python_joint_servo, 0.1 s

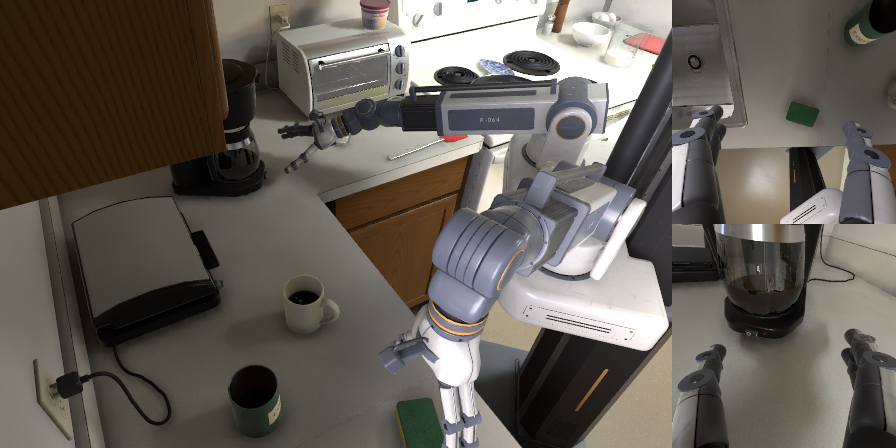R joints 5 76 73 63 -27 9, 731 -124 62, 84 34 -42, 44 -89 14, 126, tips 0 -75 146, 12 74 147, -12 74 146. L joints 64 115 95 0 -110 64, 262 611 263, 4 8 -100, 63 -78 -4, 126, tips 0 75 145, 12 -74 147, -12 -74 147. Torso joints 691. Camera 297 930 825, 19 -71 -68, -96 -28 2
right.servo_j([0.080, 1.323, 0.073, 1.097, -0.478, 0.157])
right.gripper.move(0.126)
right.move_thumb(0.000, -0.075, 0.146)
right.move_index(0.012, 0.074, 0.147)
right.move_middle(-0.012, 0.074, 0.146)
left.servo_j([1.124, 2.012, 0.095, 0.002, -1.916, 1.125])
left.gripper.move(0.126)
left.move_thumb(0.000, 0.075, 0.145)
left.move_index(0.012, -0.074, 0.147)
left.move_middle(-0.012, -0.074, 0.147)
torso.move(0.691)

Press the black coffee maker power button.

right.servo_j([0.076, 1.314, 0.092, 1.000, -0.482, 0.228])
right.move_thumb(0.000, -0.074, 0.145)
right.move_index(0.012, 0.075, 0.146)
